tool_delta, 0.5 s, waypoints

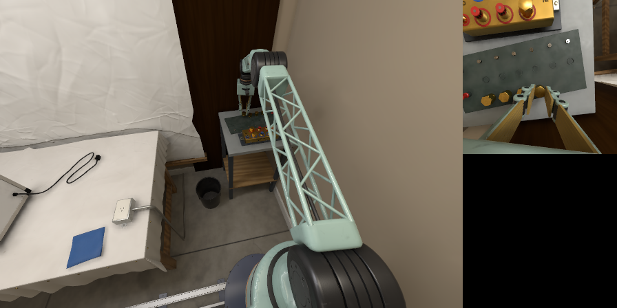R 99 789 1095, 0 100 0, -100 0 6, 28. Camera 859, 0 77 64, 100 0 0

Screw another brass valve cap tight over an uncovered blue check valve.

R567464460500501460490
